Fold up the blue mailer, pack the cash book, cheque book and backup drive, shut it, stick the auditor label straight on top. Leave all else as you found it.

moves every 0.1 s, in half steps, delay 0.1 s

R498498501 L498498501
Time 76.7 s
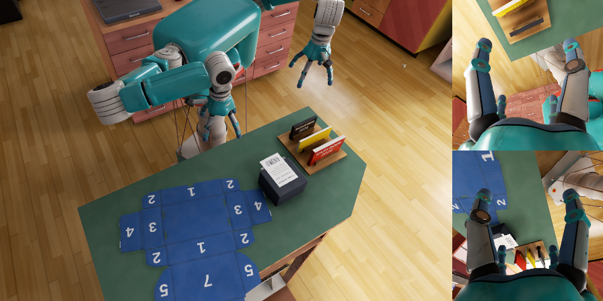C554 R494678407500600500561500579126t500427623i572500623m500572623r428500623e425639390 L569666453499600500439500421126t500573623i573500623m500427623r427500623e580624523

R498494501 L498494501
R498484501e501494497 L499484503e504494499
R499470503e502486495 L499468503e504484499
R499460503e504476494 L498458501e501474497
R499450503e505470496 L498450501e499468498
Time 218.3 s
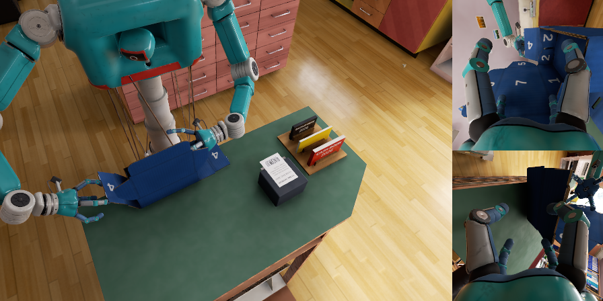C554 R402711356570560539572443460079t500453624i547500623m500546623r453500623e325658392 L460702397413505451470573562126t500571623i572500623m500428623r428500623e518698493

R512492504499500503500 L515528506498498518500r474500485
R525486510497500503500 L515530506499498515500
R530484513498500505500 L512530504501498510500t500504499r477500486
R528486514496500508500
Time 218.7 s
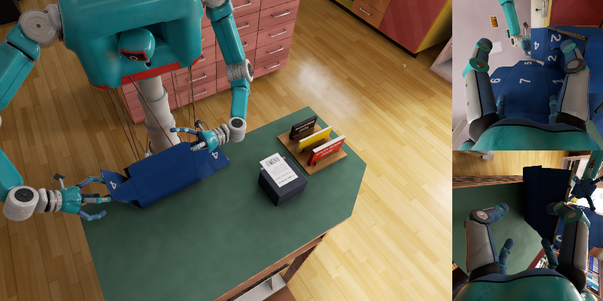C554 R405709358569562539573444461079t500453624i547500623m500546623r453500623e324657392 L462701397413492452461572558126t500569624i572500623m500428623r426500623e513700495

R525488512496500508500 Lr479500486
R522492509 Lr479500486
R512496504m500501499 Lt500505497
Lt500506497
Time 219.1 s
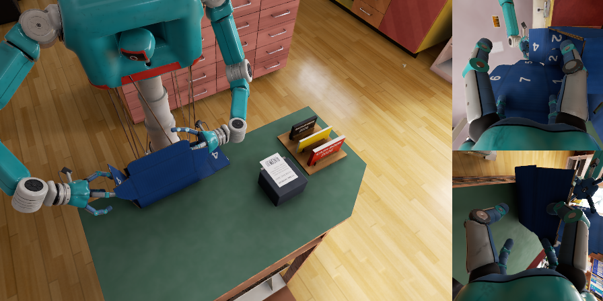C554 R410707361566565537575446462079t500453624i547500623m500546623r453500623e325656391 L462701398413491452461572558126t500569625i572500623m500428623r427500623e513701495

R502498499 Lt500507496r479500486
Rm500501500 Lt500508496
Lt500509496
R501500497
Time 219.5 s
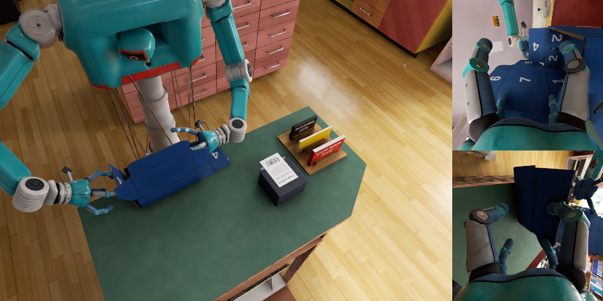C554 R410707361566565537575446462080t500453624i547500623m500547623r453500623e325656391 L462701397413491451460571558126t500568624i572500623m500428623r428500623e513700495

hold
R509498501499500503500m500500501
R522492509496498506500
R532490514494498508500 Lr479500487
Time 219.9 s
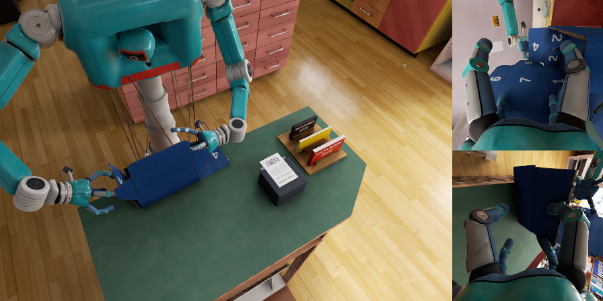C554 R411707361565566537575446462080t500453624i547500623m500547623r453500623e325655390 L462701397413491451461571558126t500569624i572500623m500428623r427500623e513700495

R533490516497500510500m500501500 Lt500508497
R531496515498500507500e513488489
R531504515
R525506512
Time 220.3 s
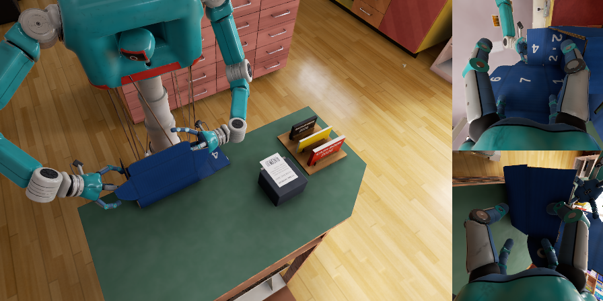C554 R417705365562570535578449464079t500453624i547500623m500546623r453500623e327653388 L462701397413491451461571558126t500570624i572500623m500428623r427500623e513700495

hold
hold
hold
R515508506m500502500
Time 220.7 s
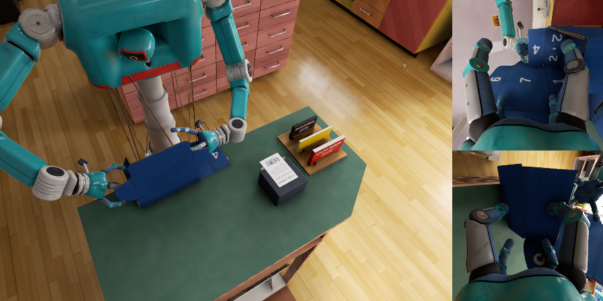C554 R420706366562570535578449464079t500453624i547500623m500546623r453500623e329654388 L462701397413491451460571558126t500570624i572500623m500428623r427500623e513701495

R527518510 Lr479500488
R527524512 Lr480500488
R522524509 Lt500508496
R517524507
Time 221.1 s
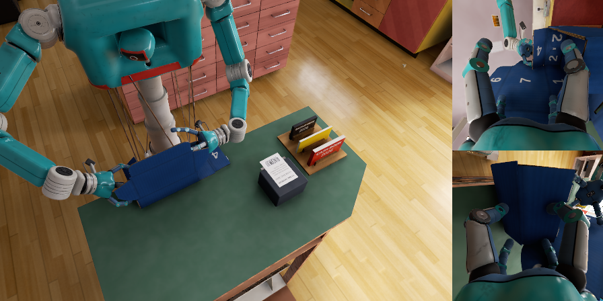C554 R424710368562570535578449464080t500453624i547500623m500547623r453500623e331656388 L462701397413491451460572558126t500570624i572500623m500428623r426500623e513700495

R515520506 Lr481500488
R510512503
hold
hold
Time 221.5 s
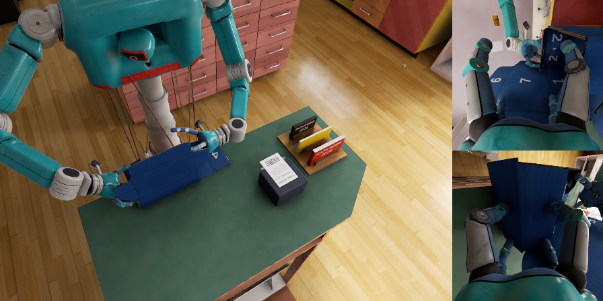C554 R426713370562570535578449464081t500453624i547500623m500548623r453500623e333658388 L462701397413491451460571558126t500569624i572500623m500428623r427500623e513701495

hold
R506506500493498515500t500508499i491500500m500492500r509500500
R511510501484498527500t500512499i488500500m500488500r512500500
R511510502481500530500t500512500i488500500r500500501 Lr481500489
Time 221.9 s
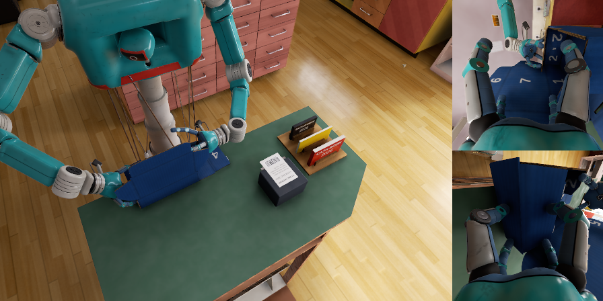C554 R426714370556576533582454466075t500457623i545500623m500546623r455500623e334657387 L462701397413491451460571558126t500569624i572500623m500428623r427500623e513700495

R510510505483500529500t500500501i492500500r501500500 Lt500508497
R510512503485500529500t500505499i493500499m500494499r509500499
R509516501486500526500i494500499m500495499e535478484 Lr482500489
R507518502487500524500t500508499i492500499m500493499r511500499
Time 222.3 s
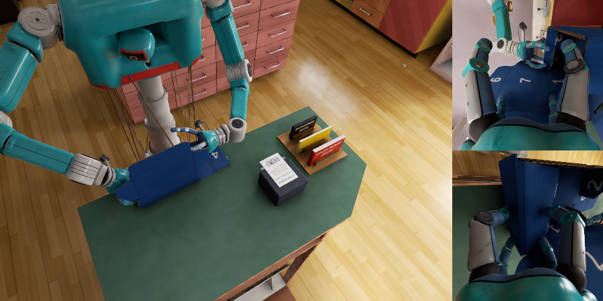C554 R427716370539589522590468471062t500461623i538500623m500538623r459500623e340651383 L462701397413491451460571558126t500570624i572500623m500428623r427500623e513700495

R507518502487500524500r509500499
R505518502488500521500 Lr482500489
R504520501489500518500
R504520499493500515500t500503499r504500499
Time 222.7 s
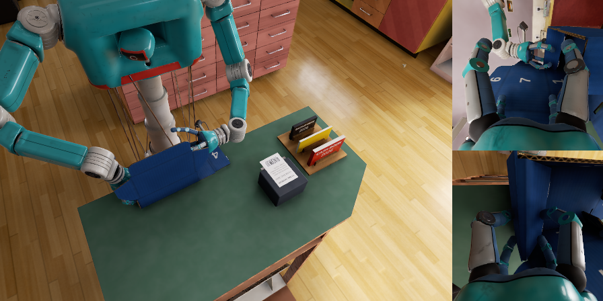C554 R427719370524596513594480474053t500466623i534500622m500533622r465500622e346648380 L462701397413492451460571558126t500570624i572500623m500428623r428500623e513700495

R503520497494500513500t500504499i496500499m500497499r505500499 Lt500508496
R503520497493500511500t500505499i495500499m500496499r505500499
R501516496494500508500t500509498i490500498m500491498r510500498
R501510496498500505500t500510498i489500498m500490498r511500498
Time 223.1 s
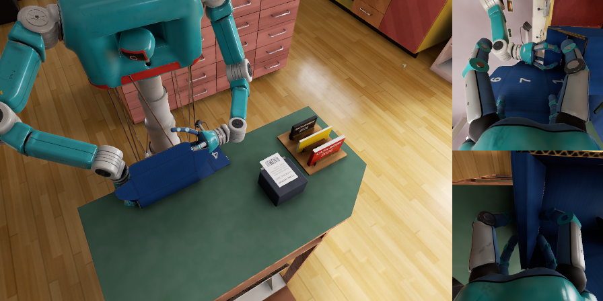C554 R427723369516598508596487475047t500469622i531500622m500530621r468500622e351648380 L462701397413491451460571558126t500570624i572500623m500428623r429500623e513700495

Rt500510498i488500497m500489498r512500498
Rt500509498m500491498r511500498 Lr480500489
Rt500505499i497500500m500498500r507500499
Ri501499501m500502501r505499499
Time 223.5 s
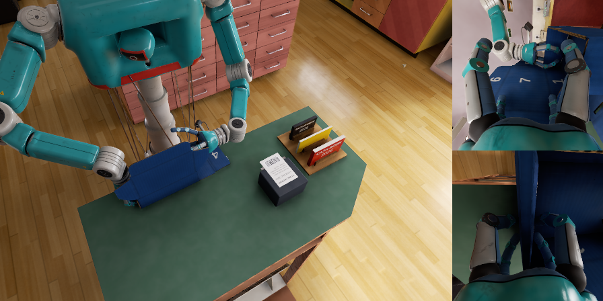C554 R426724369514599507596488475032t500475621i521500620m500521620r474500621e352649380 L462701397413492451460571558126t500570624i572500623m500428623r428500623e513700495

R504500501t500511496i491499497m500492497r515499494
R504500499503500497500t500512496i489499496m500489496r516499494
R501500497504500494500t500515494i486499494m500486494r519499492
R504496499504500494500t500514494i489499495r519499492
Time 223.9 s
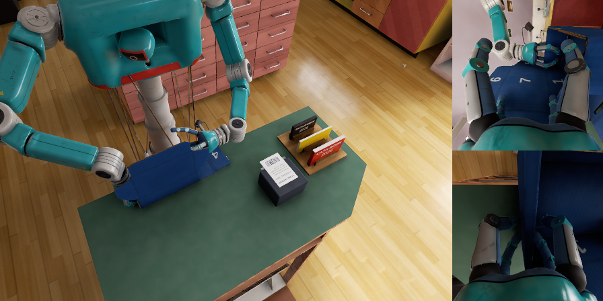C554 R426724368515599508596488474022t500480620i516500619m500516619r478500620e351649380 L462701397413492451460571558126t500570624i572500623m500428623r427500623e513700495

R506492498504500494500t500513495i491499497m499491497r519499492
R508490497506500492500t500512495i492499498m499493498r518499491 Lr482500490
R504492499507498489500i491499496m499491496r518499490 Lr483500490
R502492499507498489500t500512494i489498494m499488494r519498490
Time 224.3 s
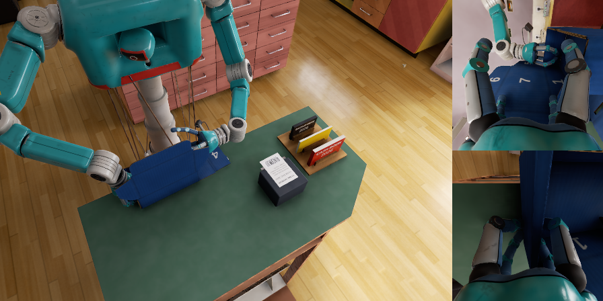C554 R425723367519598510595485473013t500486619i512500619m500512618r484500619e349649380 L462701397413492451460571558126t500570624i572500623m500428623r426500623e513700495

R502492499505500490500t500512493i487498492m499487492r519498489
R503492497505500490500i486498491m499485491r520498488 Lt500507497r483500490
R503492497t500513492i484498490m498484490r521498487
Rt500514491i483498489m498483489r522498486
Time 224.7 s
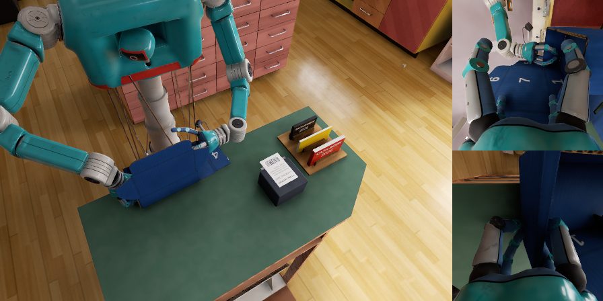C554 R425723367524596513594480473013t500486619i512500619m500513619r484500619e346650381 L462701397413492451460571558126t500570624i572500623m500428623r428500623e513700495

Rt500515491i482498488m498482488r523498486 Lr483500490
Rt500515490i481498487m498481487r524498484
Rt500516490i480498486m498480486r525498484
R501498497483500495500t500513492i484498489m498484489r521498487
R501500496463500490500t500509495i490498494m498490494r515498492
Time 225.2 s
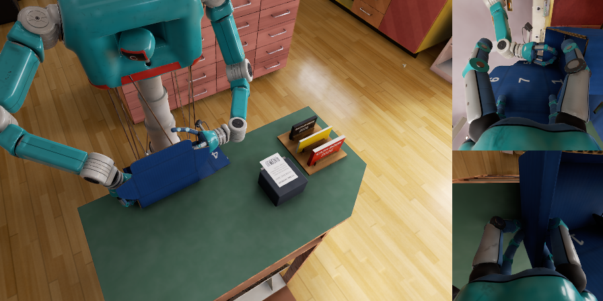C554 R425723367525596512594479473012t500487619i512500619m500513619r484500620e346650381 L462701397413492451460571558126t500571624i572500623m500428623r428500623e513700495

R501500496459500491500t500505497i495498497m498495497r510498495
R499500498466502495500t500502499i499498499m498498498r505498497
R501500497471504495500t500501500i500499500m498499499r503499498 Lt500507497
R501500497471504495500t500499500i503499501m498501500r501499499
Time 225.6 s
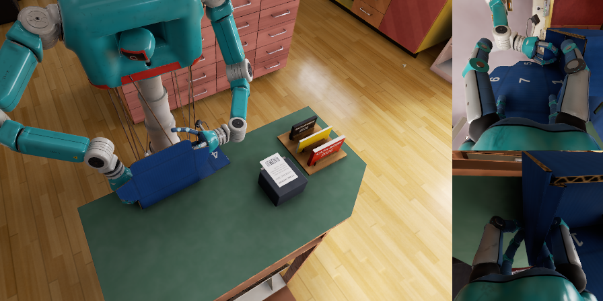C554 R426723367529595485593468479014t500487619i514500619m500514620r486500619e342649382 L462701397413492451460571558126t500570624i572500623m500428623r428500623e513700495

R501502497465504495500t500498501i505499502m499504501r497499501
R501506497458506494500i505499502m499504501r495499502
R501510497461506490500t500501501i501499501m499501501r498499502e494536515
R501510497469504490500t500498502m500500501r498500502
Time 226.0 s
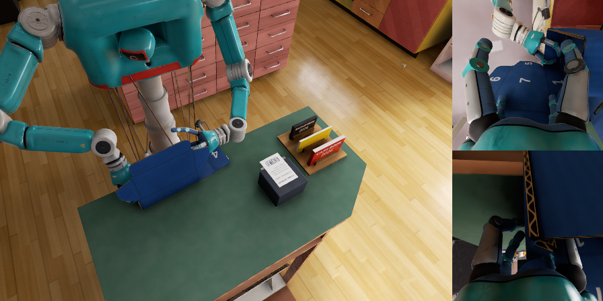C554 R426724366532585459590460486020t500485620i519500621m500518621r483500620e340654384 L462701397413492451460571558126t500570624i572500623m500428623r428500623e513700495

R501512497480502492500
R497518499487502494500t500501500i497500499m500499500r501500500
R497522497490500495500t500503499m500497499 Lt500508496
R495526498492498496500i496500499r503500499 Lt500509496
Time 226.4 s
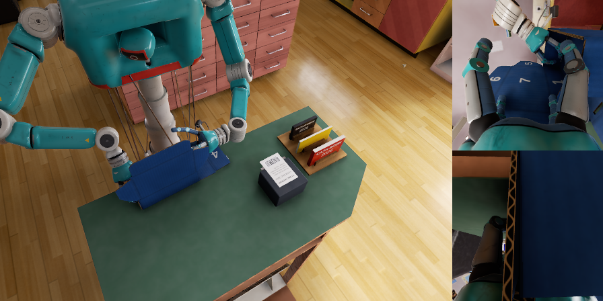C554 R427724366535578447588453489021t500483622i518500622m500518621r482500621e340659386 L462701398413491451460571558126t500569624i572500623m500428623r428500623e513700495

R494526496i496500499m500497499r504500499
Rt500504499i495500499m500496499
Rm500497499
R494522496496496495500r505500498
hold
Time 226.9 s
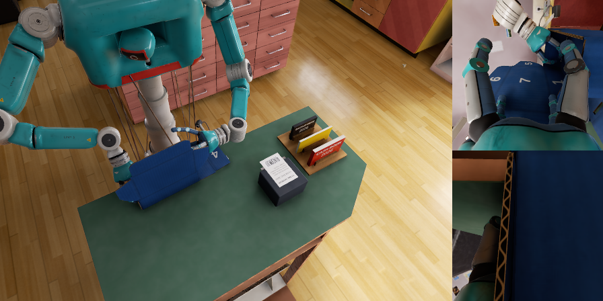C554 R427724366534577446588454489019t500483622i516500621m500516621r482500622e340660386 L462701398413491451460571558126t500569624i572500623m500428623r428500623e513700495

Lt500510495
hold
R494526496494496496500
R494532496492496494500
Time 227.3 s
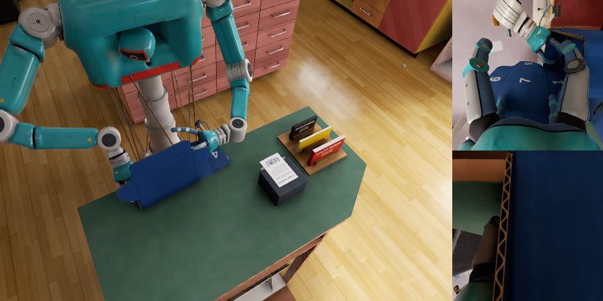C554 R427724366534576445588453489019t500483622i516500621m500516621r482500622e340661386 L462701398413491451460571558126t500569624i572500623m500428623r428500623e513700495

R494532496492496496500
R492532496
R492530496496496495500
R492530496 Lt500510496
hold
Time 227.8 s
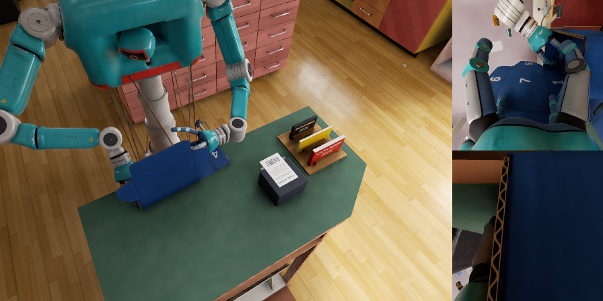C554 R427725366533575443587453489019t500482623i516500621m500515621r482500622e341662387 L462701398413491451460571558126t500569624i572500623m500428623r428500623e513700495

R492534496494496496500
R492540496492494494500
hold
R492540496494496494500 Lr484500491
hold
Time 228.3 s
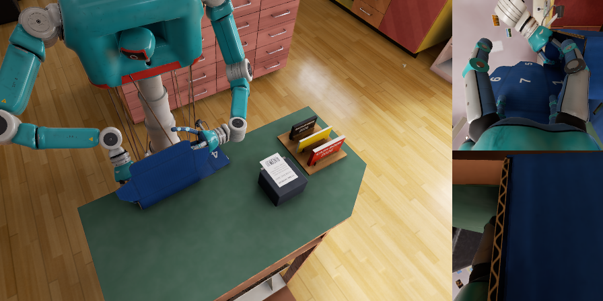C554 R427725366534574442587453490019t500482623i515500621m500515621r482500622e341663387 L462701398413491451460571558126t500570624i572500623m500428623r427500623e513700495

Lt500508496
R492538496495494493500
R495524493502492495500 L504524499
R499506490512486498500 L504518499t500509496
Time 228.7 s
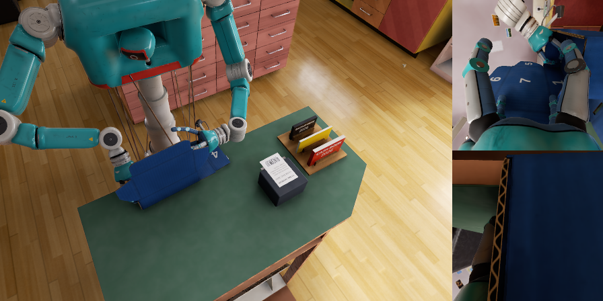C554 R427725366534574442587453490019t500482622i515500621m500515621r482500622e341663387 L462701398413491451460571558126t500570624i572500623m500428623r427500623e513700495

R500494487516480492500 L504510499
R500488487515476482500 L504504501r485500491
R498490494512476481500 L504502501r486500492
R496496501509480482500 Lt500502499
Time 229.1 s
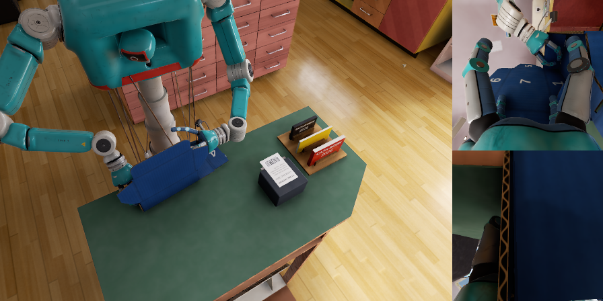C554 R428724364541578453586450492021t500480624i515500621m500515621r481500622e338658386 L462701398413492451461570559126t500577621i572500623m500428623r426500622e513701495

R496504501506486485500t500508496i498500499m501500500r505500498 L504514501t500497502r486500493
R496512501501488491500 L504526501t500495503r488500494
R496516501 L504528501t500495502
Ri499499499r505499498 L502524499t500496501
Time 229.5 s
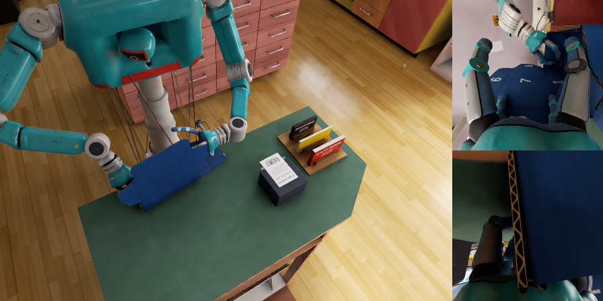C554 R428723364547578457584446495023t500478624i515500621m500515621r481500622e335656386 L462701398413491451460572557126t500573623i572500623m500428623r429500624e513701495

R496514501497492492500i499499499r505499498
Ri499498499r505498498 Lr483500491
Ri498498499r505498498 Lt500502499
R496516499i498498499r505498498 Lt500503499r482500490
R497520492497484491500i498498499r505498498 Lt500504499
